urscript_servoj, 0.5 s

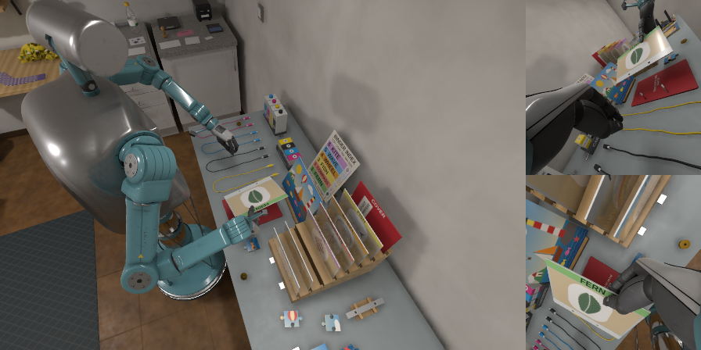R joints -38 15 37 130 60 -78 106, 259 -345 161, 63 70 -34, -4 -41 -91, 0, tips 15 39 124, 20 51 125, 5 51 124. L joints 67 29 -107 94 46 -5 18, 402 -34 122, 11 -36 -93, -27 89 -37, 0, tips 15 -40 124, 21 -51 125, 4 -49 125. Torso joints 474. Base. Camera -35 -711 1020, 41 43 -80, 74 -67 1
servoj([-0.6556, 0.2639, 0.6513, 2.2774, 1.0494, -1.3640, 1.8586]) # right
rq_move(255) # right
set_thumb([0.015, 0.039, 0.124]) # right
set_index([0.020, 0.051, 0.125]) # right
set_middle([0.005, 0.051, 0.124]) # right
servoj([1.1608, 0.5020, -1.8758, 1.6354, 0.8110, -0.0873, 0.3094]) # left
rq_move(255) # left
set_thumb([0.015, -0.040, 0.124]) # left
set_index([0.021, -0.051, 0.125]) # left
set_middle([0.004, -0.049, 0.125]) # left
set_torso([0.474])
set_base([0.000, 0.000, 0.0000])

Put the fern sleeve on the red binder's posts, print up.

servoj([-0.6991, 0.2323, 0.4567, 2.1524, 0.9930, -1.1578, 1.9575]) # right
set_thumb([0.020, 0.069, 0.109]) # right
set_index([0.019, 0.032, 0.115]) # right
set_middle([0.005, 0.042, 0.120]) # right
servoj([1.1610, 0.5035, -1.8754, 1.6371, 0.8108, -0.0872, 0.3093]) # left
set_thumb([0.015, -0.043, 0.123]) # left
set_index([0.021, -0.048, 0.124]) # left
set_middle([0.004, -0.049, 0.126]) # left
